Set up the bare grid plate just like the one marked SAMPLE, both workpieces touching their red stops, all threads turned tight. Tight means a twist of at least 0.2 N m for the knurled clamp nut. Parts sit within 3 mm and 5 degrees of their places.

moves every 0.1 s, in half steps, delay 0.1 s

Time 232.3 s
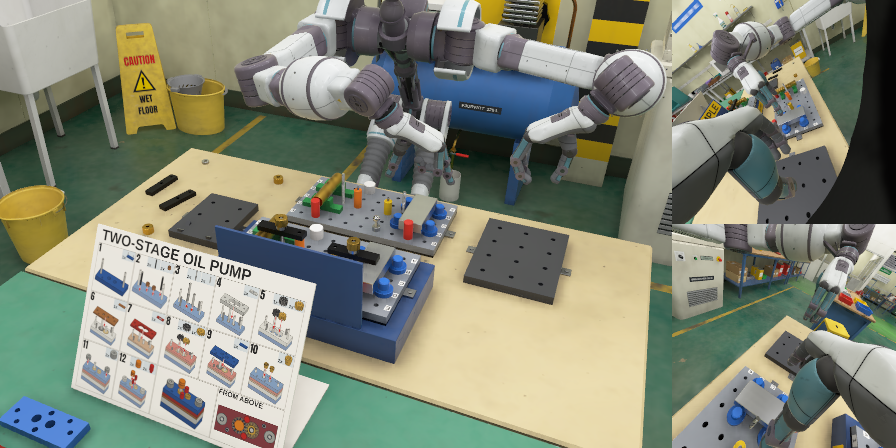C534 R547682571504599514597500474084t521486652i521626654m508555594e449655650 L609672553500600500598500481040t521472653i533412655m509412655e681651638

hold
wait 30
R478500506t500505501i500499500
R452500511500502500500t500509501i500496501
R427500514498504501500t500511501i500493501e440502528
R414500518497506499500t500510500i500494500e428504536
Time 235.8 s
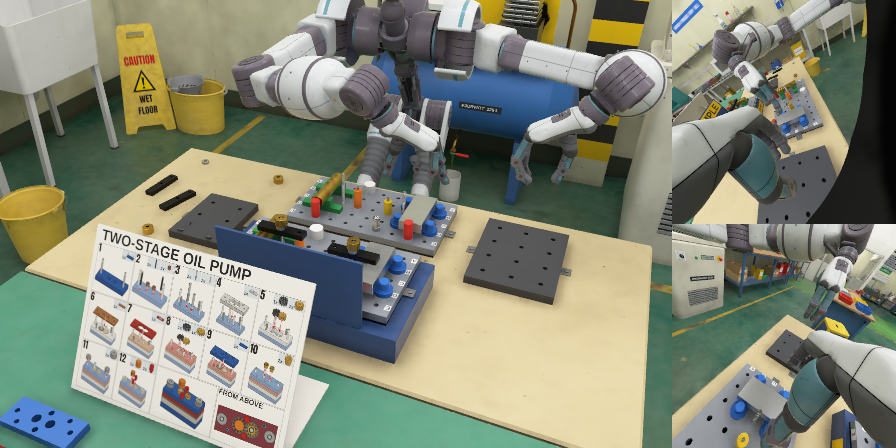C534 R543682572504599514596500473077t521491653i522623655m509555593e445656652 L610672553500600500598500481040t521472653i533412655m509412655e681651638

R400498522497506499500t500510500i500494499e421506543
R392500524500506500500t500510500i500496498e418506551
R388500524500506500500t500510500i500498498
R386502525498508501500t500510496i500497499
R386500525498508501500t501511489i500493500e428506558
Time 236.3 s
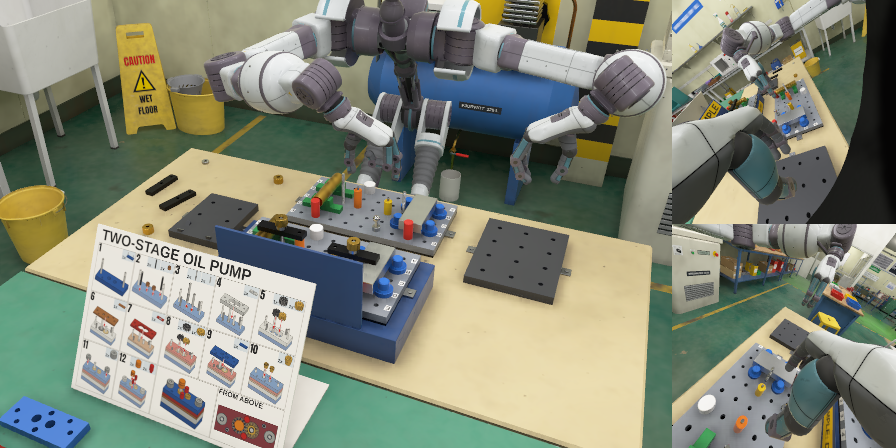C534 R517682578505599511595499468055t522508653i522612655m509555593e425657664 L609672553500600500598500481040t521472653i533412655m509412655e681652638

R386498525499508503500t502510484i500490495e431500561
R388498524499508503500t502507487i501490490e438500560
R388500524498510501500t501507490i502491485e439504564
R388500524498510501500t500508495i502492485e441502567
R386500525499510503500t500507498i502491491e445502567
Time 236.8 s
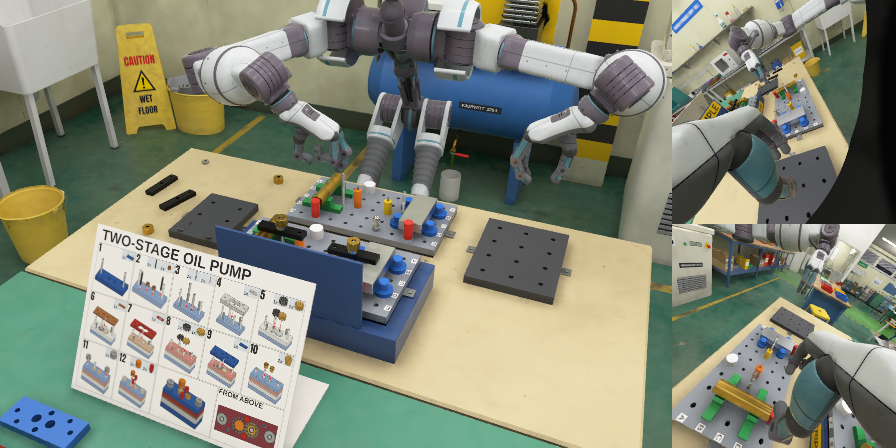C534 R490682584504600509592499462034t524522637i523598647m509555593e407659681 L609672553500600500598500481040t521472653i533412655m509412655e681651638

R388500526499510503500t500501499i500501500e451502565
R388500526496510502500t501504499i500498503m500500498e453502566
R388500524496510502500t500494501i500498499m500500499e459502563
R386500525499510503500t500498500i501497497e463498562
R386504525499510503500t500501500m500500501e467498557
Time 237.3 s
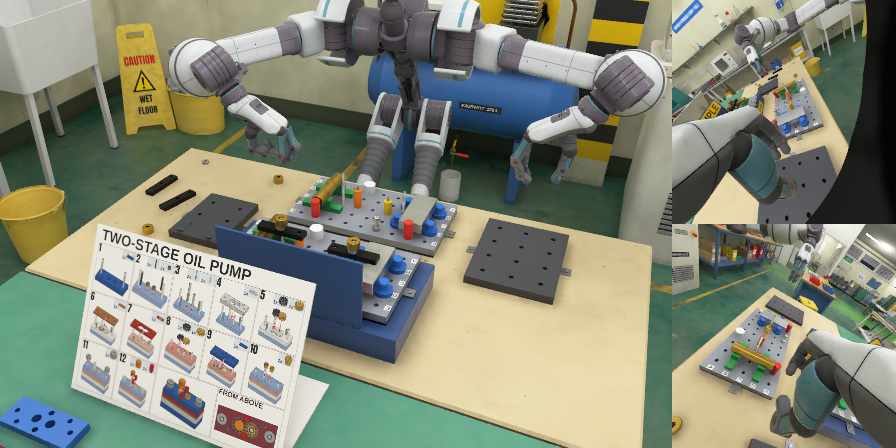C534 R457682591504600505588499452023t524529633i524590638m509555592e394660698 L609672553500600500598500481040t521472653i533412655m509412655e681651638

R388506524497508504500i500498499e470502558
R388508524497508504500t501504499i501494498m500500499e473504557
R388514526499510503500t501509497i502488496m500500496e475502556
R388522524499510503500t500501500i500499500m500499500e478504552
R391526522497508504500t500502500i500498500m500499500e481504549
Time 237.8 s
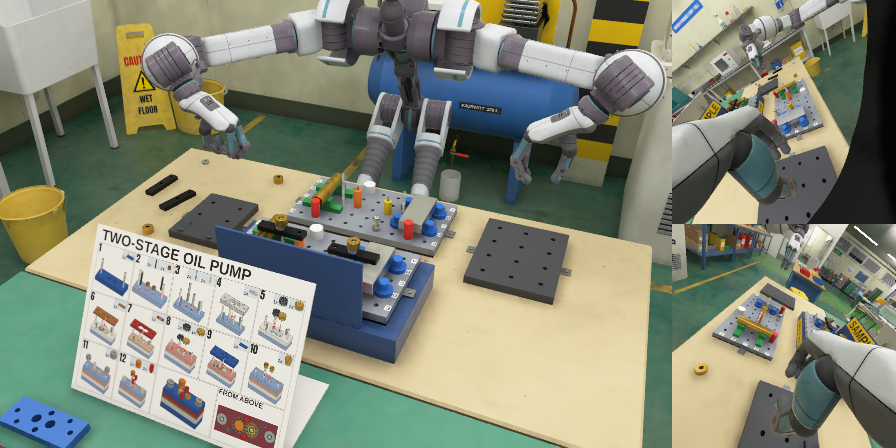C534 R428683598502600502583499445016t525532632i526583633m509555591e386660714 L609672553500600500598500481040t521472653i533412655m509412655e681651638

R394536523497508504500t499496501i499506502m500500503e484510545
R400546522498508501500e486514542
R412566519498506501500t500497501e490520536
R428578516499506503500
R454584510
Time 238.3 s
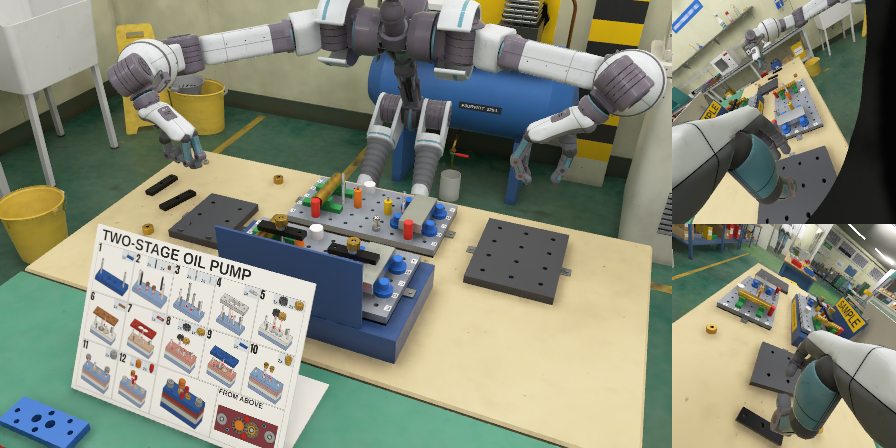C534 R403692604502600500579499439019t524531633i525586635m509554593e383663725 L609672553500600500598500481040t521472653i533412655m509412655e681652638

R474580506499504503500
R492570502
R498556501
R503532501e500506504
hold
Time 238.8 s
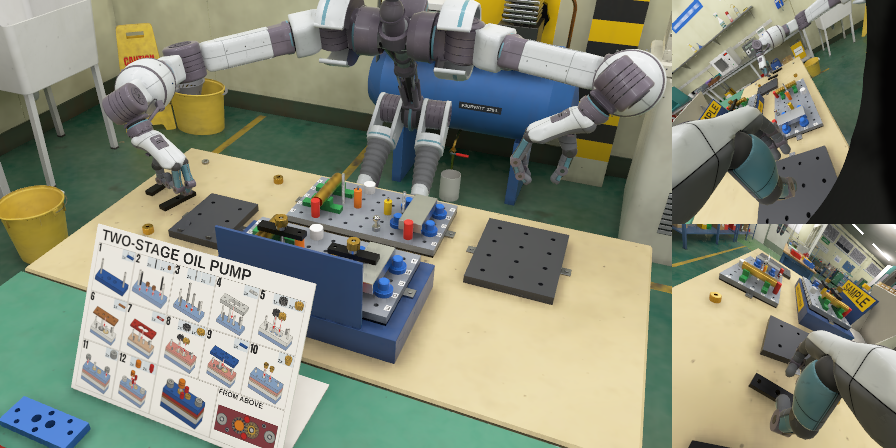C534 R394714606500600500578499437020t525530633i525586635m509554593e382671729 L609672553500600500598500481040t521472653i533412655m509412655e681651638

R500498500
hold
hold
hold
R500514500
R498528501
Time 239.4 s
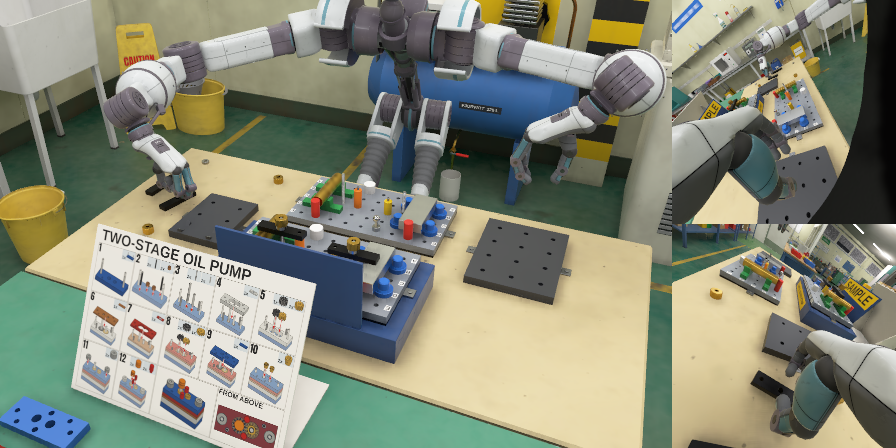C534 R394715606500600499578500437020t525530633i525586635m509554593e382670729 L609672553500600500598500481040t521472653i533412655m509412655e681651638

R498534501
R500528500
hold
R500504500i500500501
hold
hold
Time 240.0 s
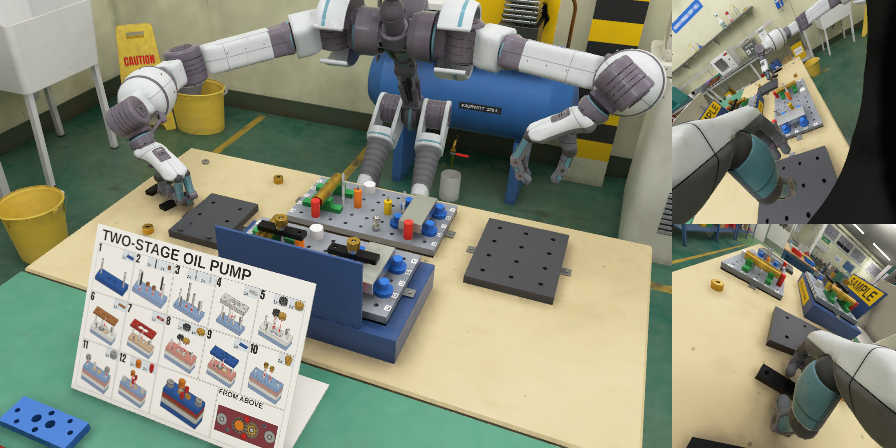C534 R394721606500600499578499437020t524530633i525586634m509554593e383673730 L609672553500600500598500481040t521472653i533412655m509412655e681651638

R500504500500500500500t500502500i500499501
Rt499505500i500496501
Ri500496501
Rt500504500i501495501
Ri500495501
Rt500497500i500495501
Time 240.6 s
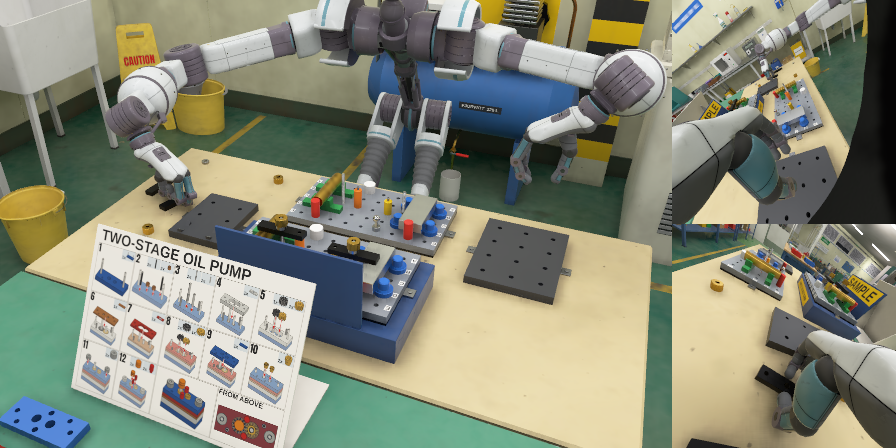C534 R394721606500600499577499437013t524535634i526582635m509554593e383673730 L609672553500600500598500481040t521472653i533412655m509412655e681651638

Ri500495500
R498506501i500498500
Rt501504499i501497499m500500498
Rt501509497i501494497m500499496
R498502501t501512496i501491496
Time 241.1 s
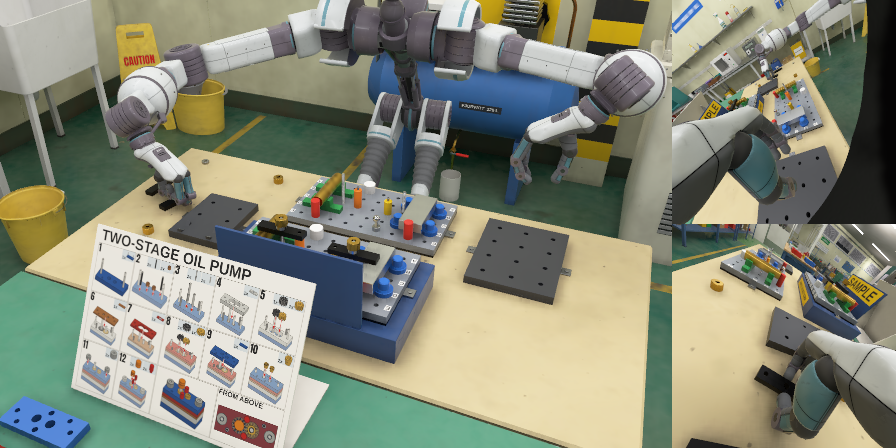C534 R394721606500600499577499437011t524534633i527576635m509554592e383673730 L609672553500600500598500481040t521472653i533412655m509412655e681651638

R500488500i501492496m500500496
R500472500500502500500t501510497i502490496m500500496
R504452500500506500500m500500496
R509436500500510500500m500500496e493472510
R519420498498516501500t501510496i502489495m500500496e492466511
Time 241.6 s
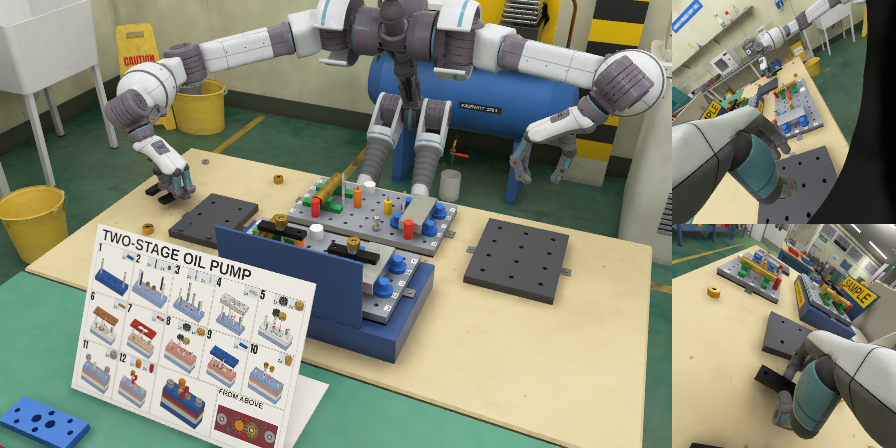C534 R394715606500600499576499435008t524537633i527576635m509554586e382671730 L609672553500600500598500481040t521472653i533412655m509412655e681651638

R531412496500522500500e493466512
R553412495500526500500m500500496e493466510
R572420493500528500500
R585434493500532500500
R595446491500534500500m500502498
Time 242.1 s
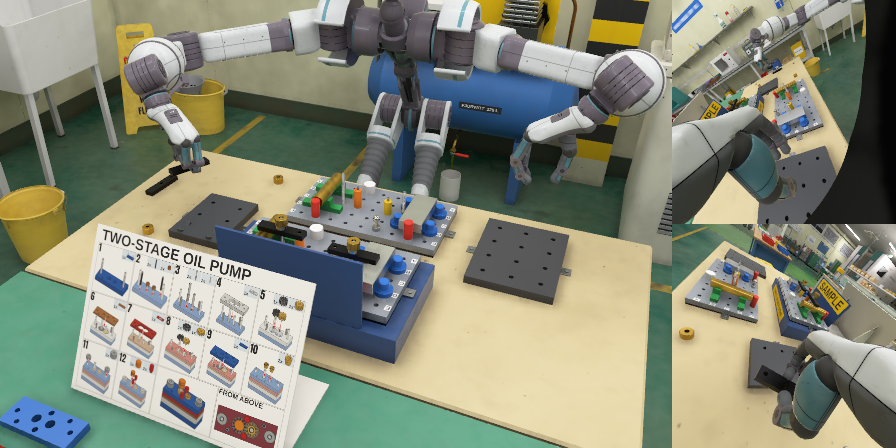C534 R407694604500600499560500420008t524537633i527575635m509554580e380663733 L609672553500600500598500481040t521472653i533412655m509412655e681652638

R601460490500536500500e501480493
R606468490497536499500e503478483
R607478492497536499500e506482475
R609486491500538500500e509486463
R608490490500538500500e516486449
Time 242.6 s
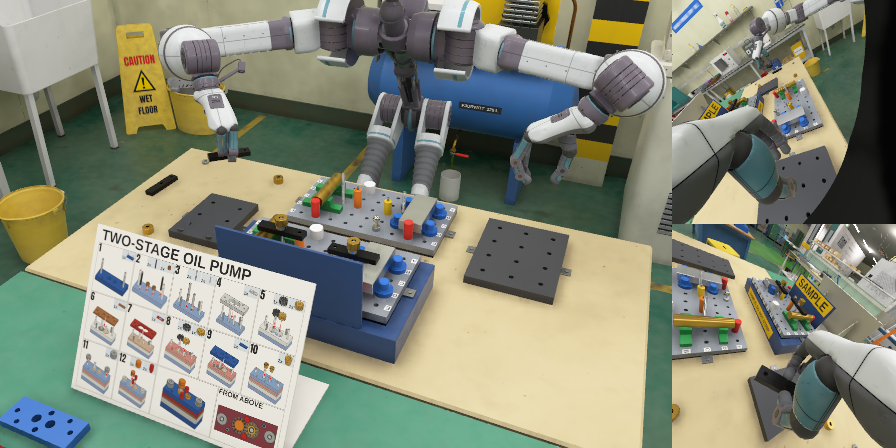C534 R434685602499600499530499405009t524537633i527575635m509556578e381658729 L609672553500600500598500481040t521472653i533412655m509412655e681652638

R608496490500538500500e520488440
R608494490498538501500e528488427
R610498491500536500500e532490421
R610500491500536500500e542486410
R610498491500536500500e550486404
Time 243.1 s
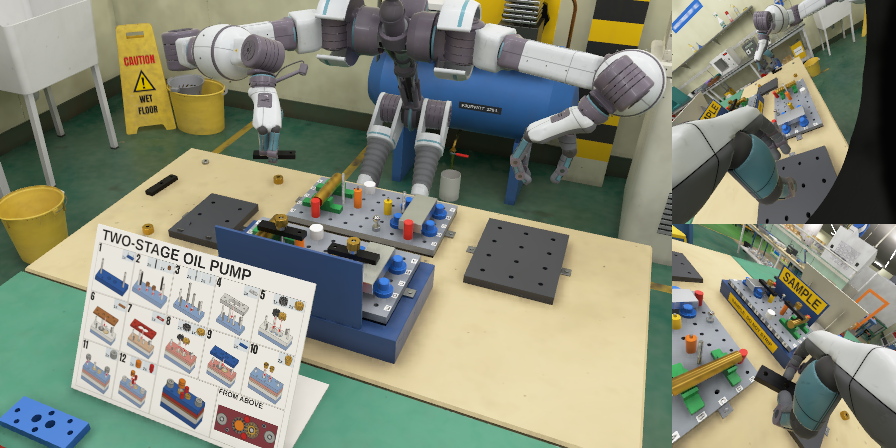C534 R462684599500600499497499400009t524537633i527575635m509556578e387655712 L609672553500600500598500481040t521472653i533412655m509412655e681651638

R610498491501534502500e560486397
R609498489501530502500e564486400
R605500489501526502500e568486404
R597504490500524500500e571490412
R583512492500518500500e562496429
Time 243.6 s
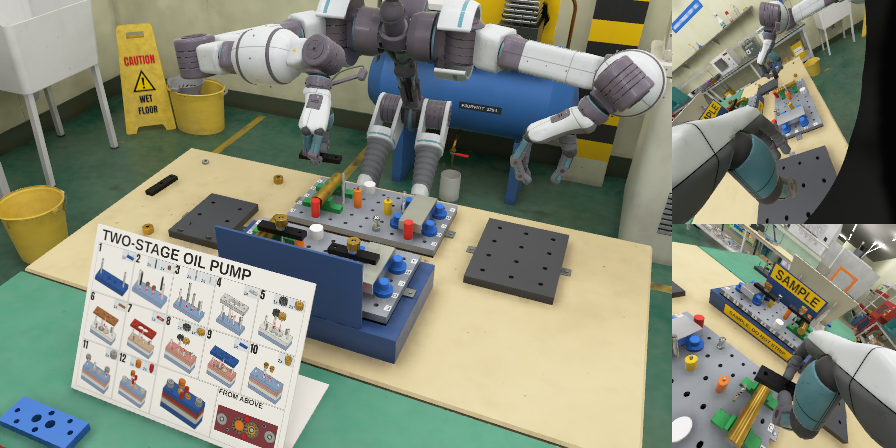C534 R490684595499600500469499405009t524537633i527575635m509556578e402651687 L609672553500600500598500481040t521472653i533412655m509412655e681651638

R565522496501514502500e550504446
R537530498499508503500e533512467
R515536500500504500500e514516487
R503522501
R501506502
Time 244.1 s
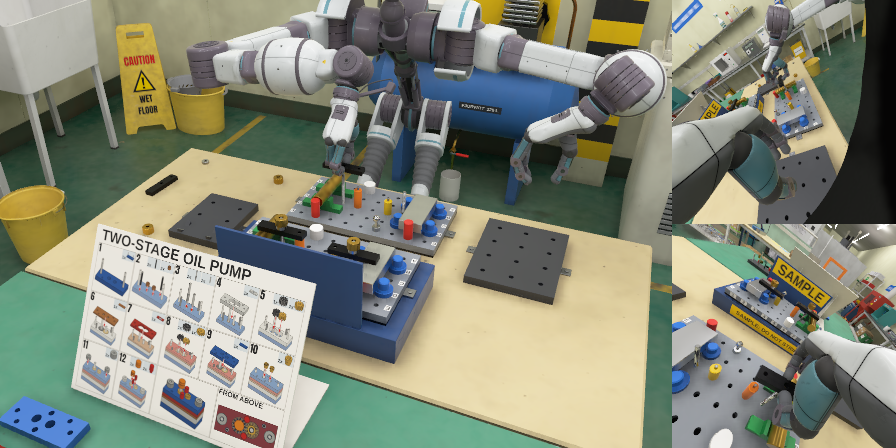C534 R502692594499600500460499408009t524537633i527575635m509556578e412653675 L609672553500600500598500481040t521472653i533412655m509412655e681652638

hold
hold
hold
hold
R497502499496504500500
R496506500492506497500
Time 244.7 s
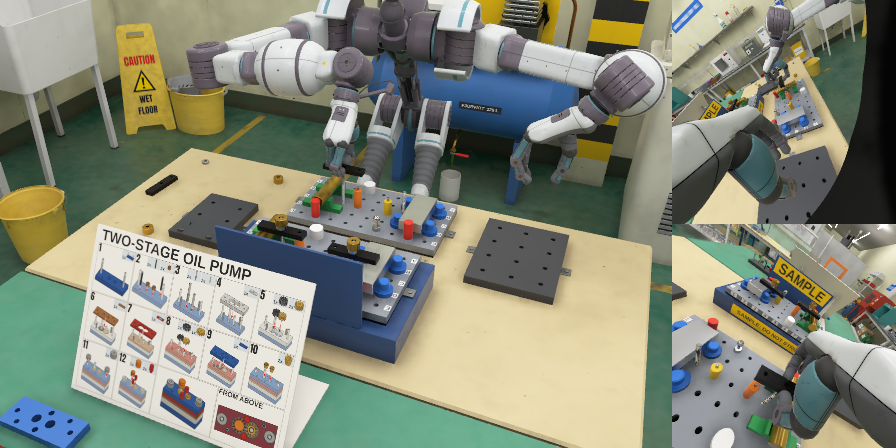C534 R502692594499600500460499408009t524537633i527575635m509556578e412653675 L609672553500600500598500481040t521472653i533412655m509412655e681652638

R498508501
R498506501
R500506500
R500508500
R500512500
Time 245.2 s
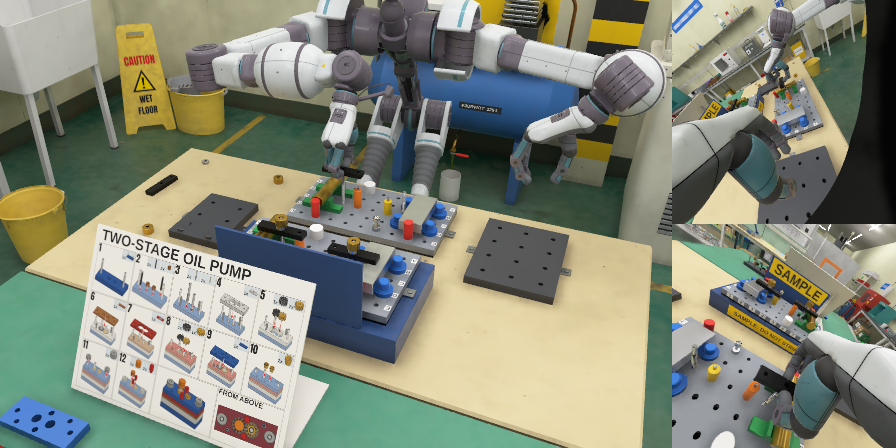C534 R501694594500600496458497409009t524537633i527575635m509556578e412655676 L609672553500600500598500481040t521472653i533412655m509412655e681652638

R500514500
R500516500
R500518500
R500518500
R500516500
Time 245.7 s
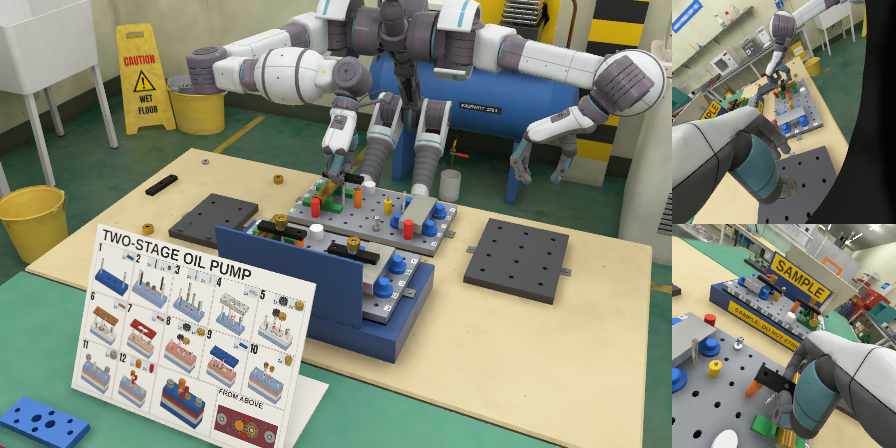C534 R501698594500600496458497409009t524537633i527575635m509556578e411658676 L609672553500600500598500481040t521472653i533412655m509412655e681651638

R500512500
R500510500
R500510500e500498500
R499510503
R499508503
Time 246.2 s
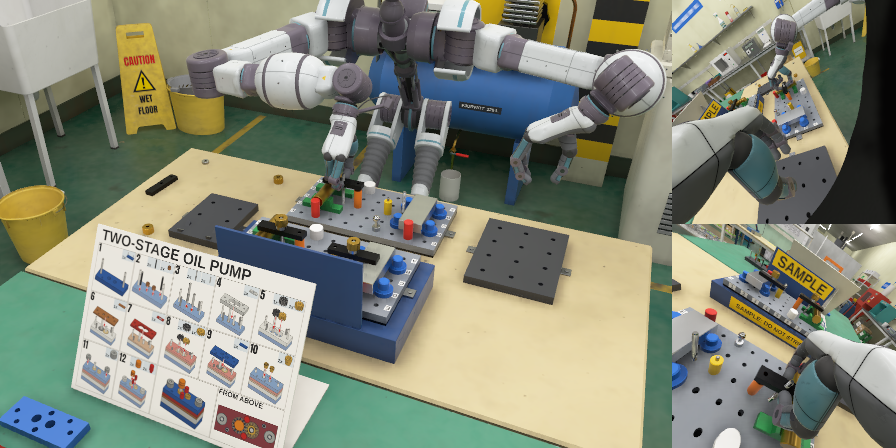C534 R501702594500600496458497409009t524536633i527575635m509556578e411660676 L609672553500600500598500481040t521472653i533412655m509412655e681652638

R500506500
hold
hold
R500502500t501507498i501492496
Rt500502500i500497499
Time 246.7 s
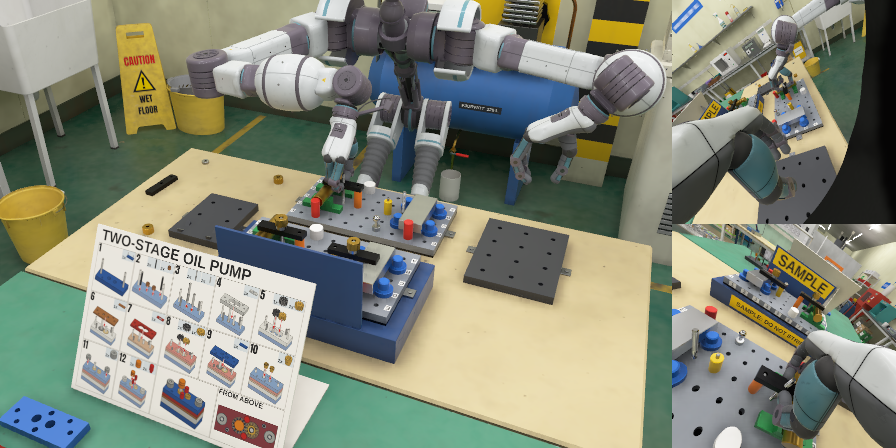C534 R501703594500600496458497409009t524536633i527575635m509556578e411660676 L609672553500600500598500481040t521472653i533412655m509412655e681652638

Rt500499500i500501500
hold
Rt500499500i500501500
Rt500499500i500501500
Rt500497500i500503500
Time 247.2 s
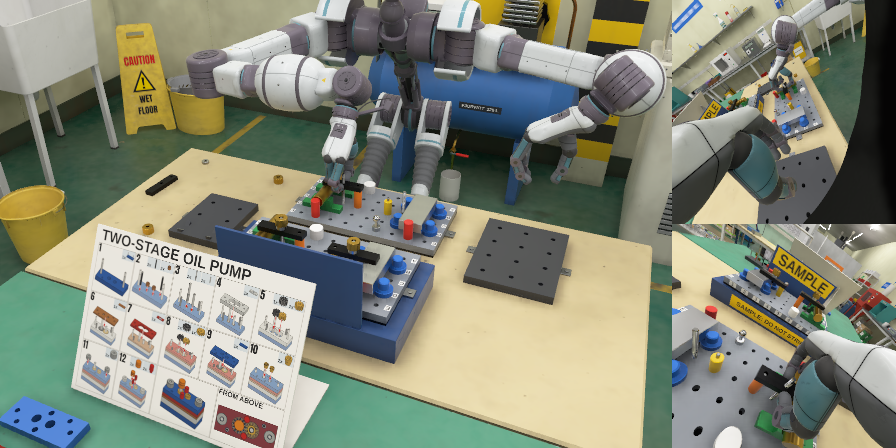C534 R501703594500600496458497409012t524535633i527577635m509556578e411660676 L609672553500600500598500481040t521472653i533412655m509412655e681652638

Rt500493499i499509499m500499504
Rt501493500m500498508
Rt500497500m500498509
Rt500501500i499501500m500500509
Rt500503500
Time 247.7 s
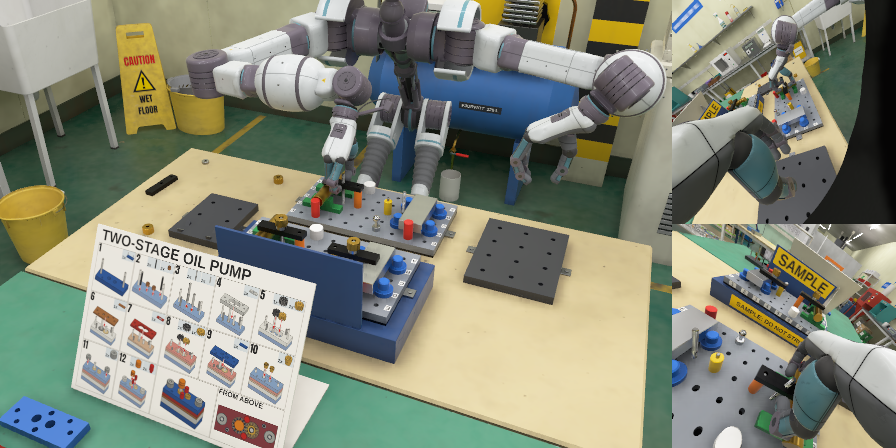C534 R501703594500600496458497409022t524528633i526586635m509554587e411660676 L609672553500600500598500481040t521472653i533412655m509412655e681652638

R500496500t500502500m500501504
R500482500m500500502
R498466501500502500500
R486452504500506500500
R470446507500512500500e491468509
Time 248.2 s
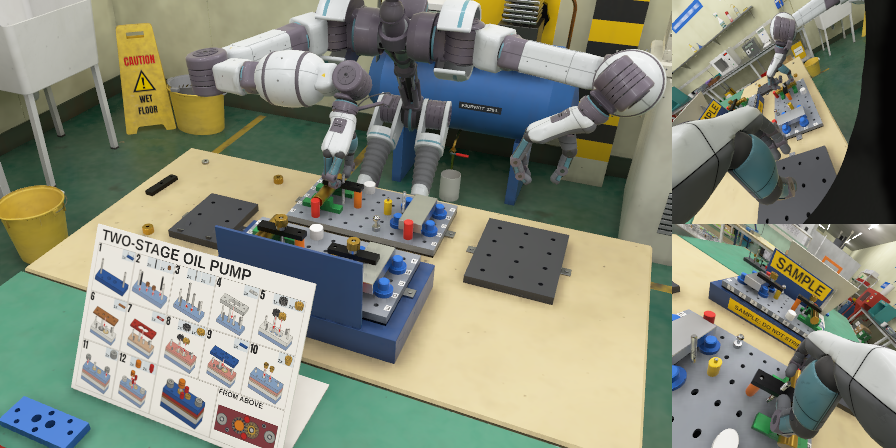C534 R501698594500600496457497410019t524530633i525586635m509554592e411658676 L609672553500600500598500481040t521472653i533412655m509412655e681652638

R441452514501520502500e476468524
R414466520501524502500e460478543
R397484526502530499500e454492552
R389494527502534499500e452498558
R389498527501536502500e456480558
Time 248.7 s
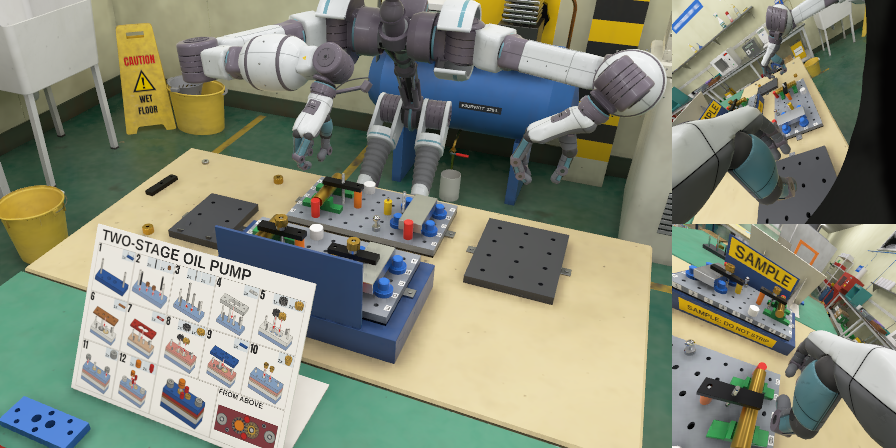C534 R484689599500600496441497419019t524530633i525586635m509554592e404653684 L609672553500600500598500481040t521472653i533412655m509412655e681652638

R394498528501538502500e459458559
R398498528503540501500e464442556
R399498525503540501500e474438549
R401498524501540502500e476448549
R403500523501538502500e481458544
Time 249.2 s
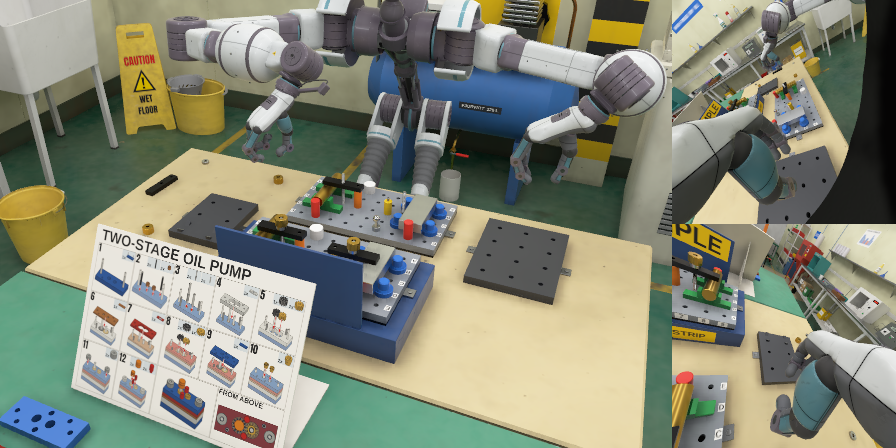C534 R454689607499600497415498447019t524530633i525586635m509554592e394643700 L609672553500600500598500481040t521472653i533412655m509412655e681652638

R405500522503538501500e484460541 Le500500500
R405500524503540501500e489454538
R407498523503540501500e491452537
R405500524501540502500e489464538
R405502522501538502500e487486535
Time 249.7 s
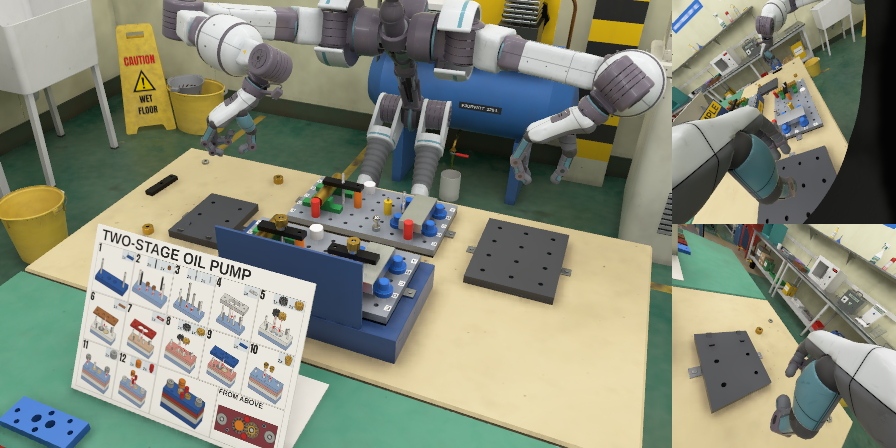C534 R429689614499600499402499480019t524530633i525586635m509554592e389632712 L609672553500600500598500481040t521472653i533412655m509412655e681652638

R403508523501538502500e489502527
R401514524503540501500e485514529
R399516525503540501500e489496529
R397524526500538500500e491492528
R397530526500536500500e490502527
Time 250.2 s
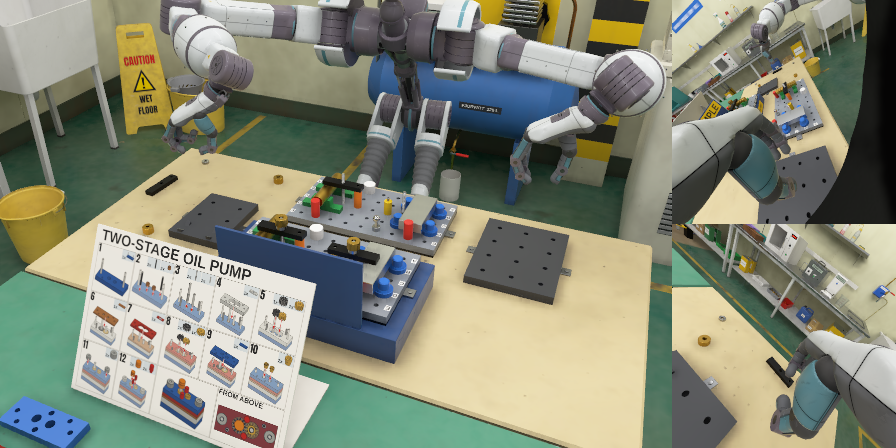C534 R403692620499600500401499516019t524530633i525586635m509554592e386631720 L609672553500600500598500481040t521472653i533412655m509412655e681652638

R404544525501534502500e491516518
R413558523501532502500e492526511
R435566517501526502500e494528505
R457572511501520502500e496532495
R478562506501514502500e498528492
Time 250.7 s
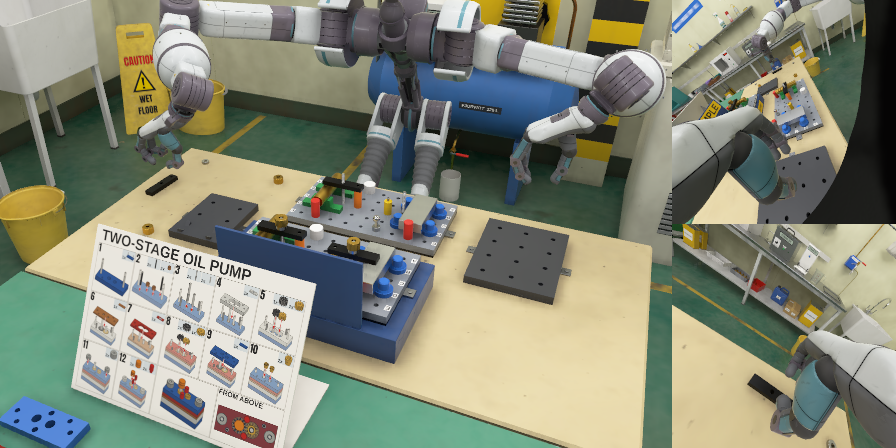C534 R381707627500600501409499543019t524530633i525586635m509554592e384635725 L609672553500600500598500481040t521472653i533412655m509412655e681652638

R490550502498510501500e500518491
R499534503
hold
hold
hold
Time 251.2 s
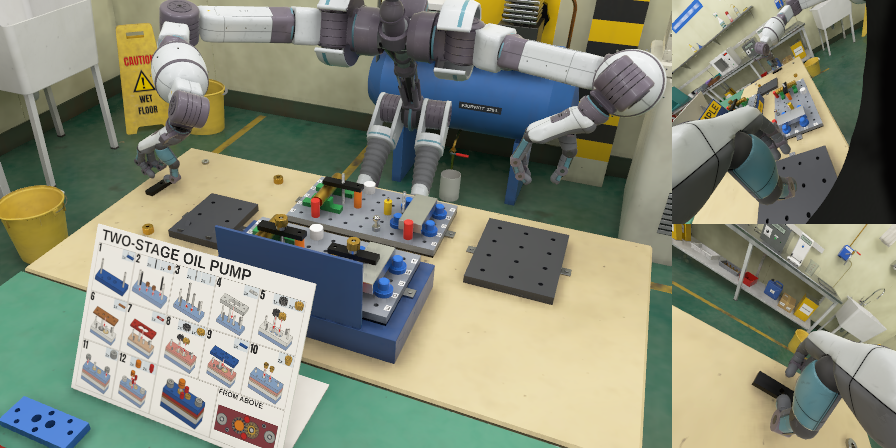C534 R379715627500600500412499548019t524530633i525586635m509554592e384639723 L609672553500600500598500481040t521472653i533412655m509412655e681651638

R500500500
R500502500
R501514502
R502528504502502499500
R502534504
R500528500
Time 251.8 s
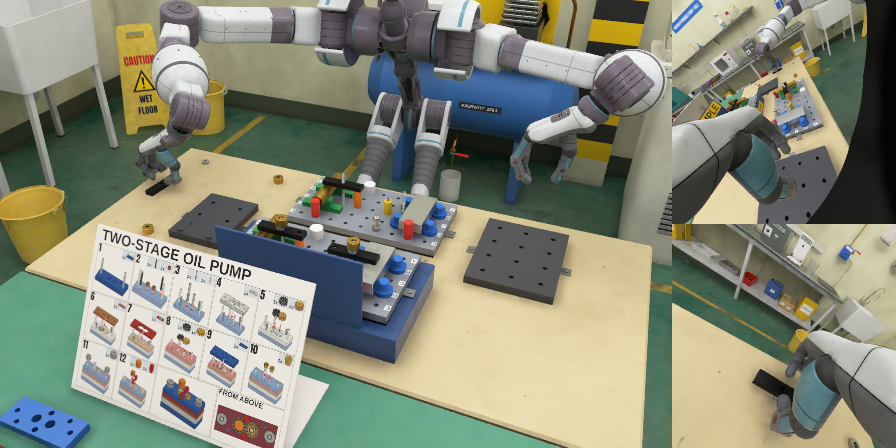C534 R379718627500600501412499548019t524530633i525586635m509554592e384640723 L609672553500600500598500481040t521472653i533412655m509412655e681651638

R500516500
hold
Ri500501501
hold
Rt500501500i500500501
Rt500504500i500496501
hold
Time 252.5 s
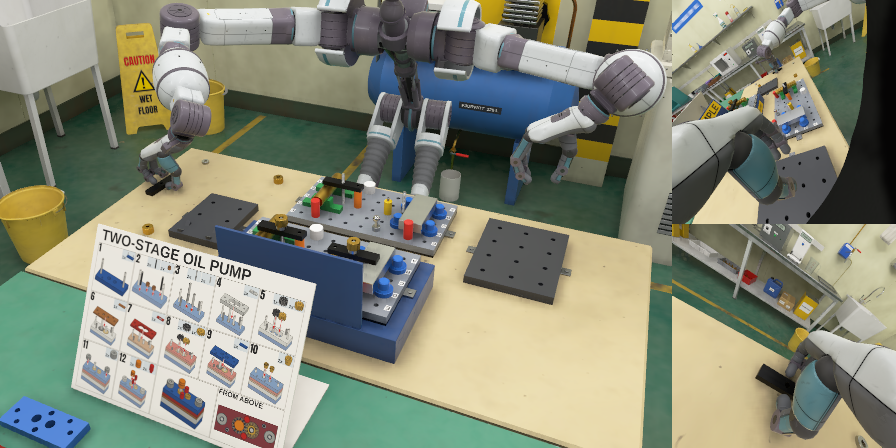C534 R380721627499600501413499549019t524531633i526585634m509554592e384642723 L609672553500600500598500481040t521472653i533412655m509412655e681651638

Rt500504500i500496501
Ri500496501
Ri500496501
Rt500497500i500496501
Ri500496501
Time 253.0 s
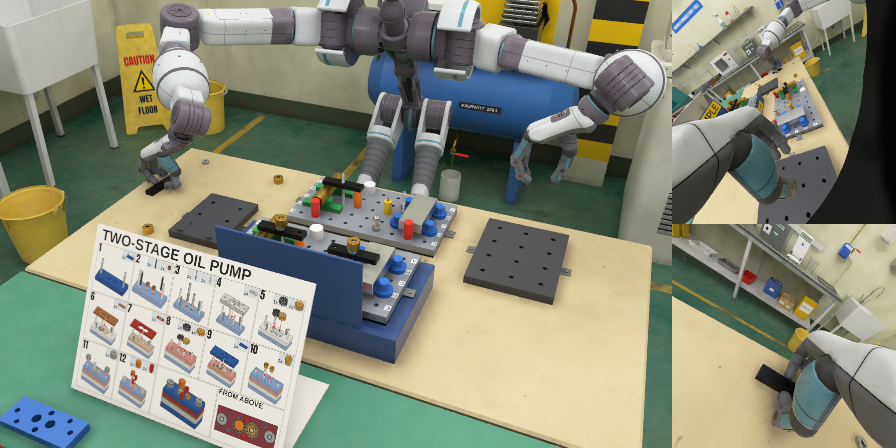C534 R379721627499600501413499549011t524535633i526579635m509554592e384642723 L609672553500600500598500481040t521472653i533412655m509412655e681651638

Rt500499500i500500501
Rt500505499i500498499m500500499
Rt501509497i501494497m500500496
Rt501511496i502491496
R500502500500498500500t501509497m500500496
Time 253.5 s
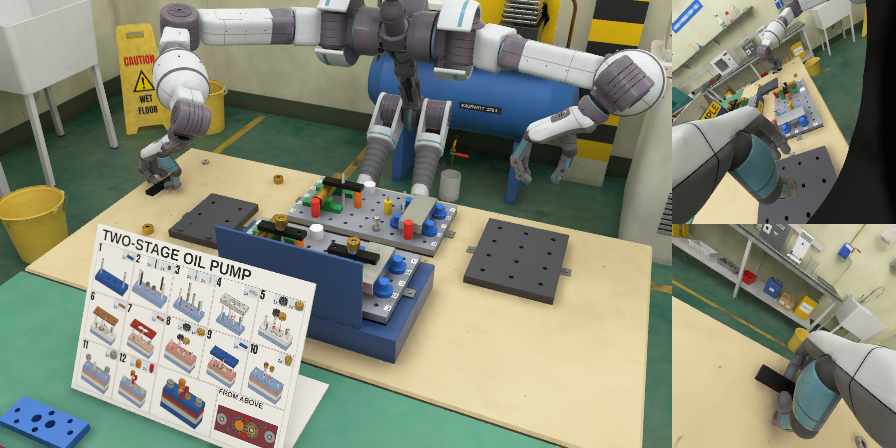C534 R380721627499600501413499549009t524536632i527576634m509554591e383642723 L609672553500600500598500481040t521472653i533412655m509412655e681651638

R500488500t501510497i502491497m500500496
R502472499500498500500i501490497m500500496
R507450497500494500500t501510497m500500496e500476504
R514434496500490500500t501511496i501489495m500500496e502468508
R531420490500486500500e504468503
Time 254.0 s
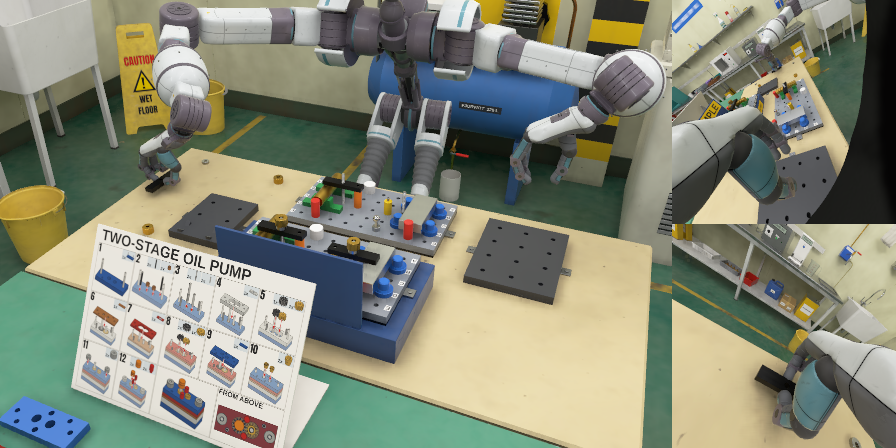C534 R380718627499600501412499547008t524537633i527576635m509554585e383640724 L609672553500600500598500481040t521472653i533412655m509412655e681651638

R549418486500482500500i502489495m500500496e506464499
R569426479500478500500
R585436474502476499500
R597446470502474499500m500501499e518468467
R603458470500472500500e520472462
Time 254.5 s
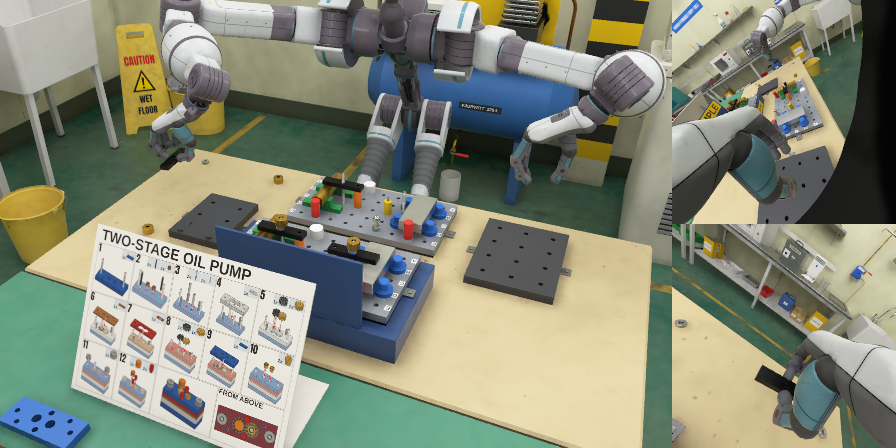C534 R394697623499600501405499531008t524537633i526576635m509554579e385632722 L609672553500600500598500481040t521472653i533412655m509412655e680652637

R605468469500470500500e520476462
R605478469501468497500e523480459
R606482468501466497500e525482455
R606486468499466498500e527484454
R608488467499466498500e529482453
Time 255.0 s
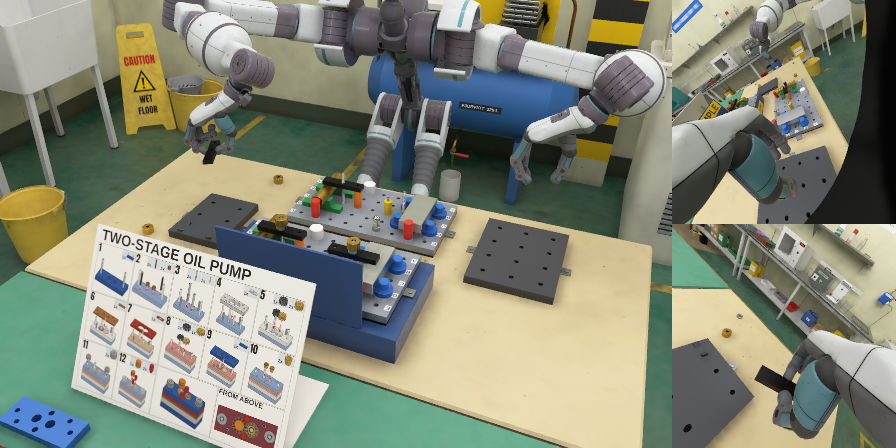C534 R422690614499600501400499503008t524537633i526576635m509555579e391625711 L609672553500600500598500481040t521472653i533412655m509412655e681652638

R609490469499466498500e532486450
R609494469499464498500e534490449
R608498467499464498500e534488451
R608500467499464498500e538488449
R608496467499464498500e540492448
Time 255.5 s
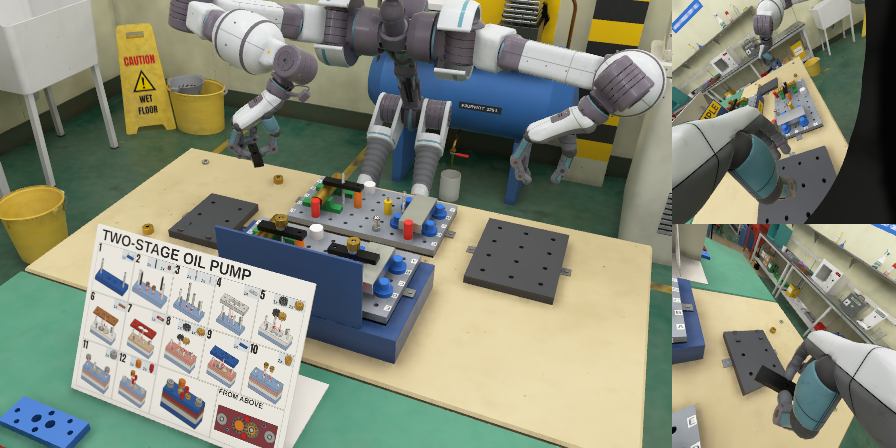C534 R450688606499600500404499471008t524537633i526576635m509555579e400621697 L609672553500600500598500481040t521472653i533412655m509412655e681652638

R609498469499464498500e541492450
R607500470499464498500e544496448
R606500468499466498500e543496451
R608500467499466498500e547500449
R608498467499466498500e550500450
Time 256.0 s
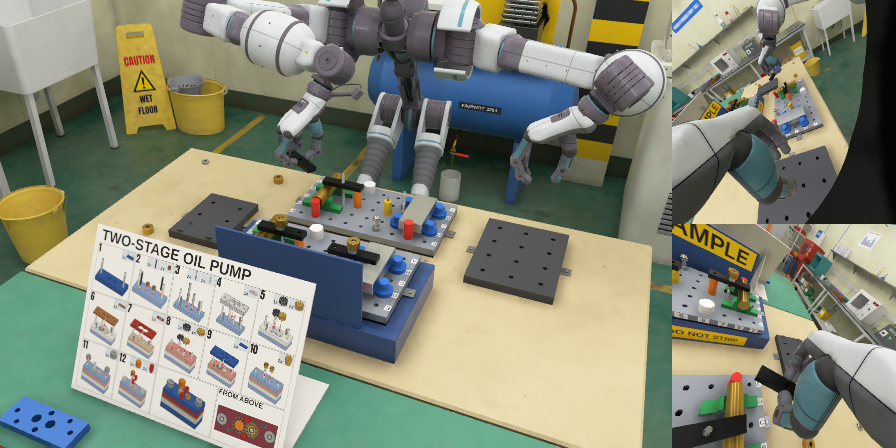C534 R479688597498600500418499442008t524537633i526576635m509555579e411619683 L609672553500600500598500481040t521472653i533412655m509412655e681651638

R608498467499468498500e552498451
R608498467498470496500e557498451
R608498467498470496500e559500452
R606500468497472499500e560502454
R606498468497474499500e567502454
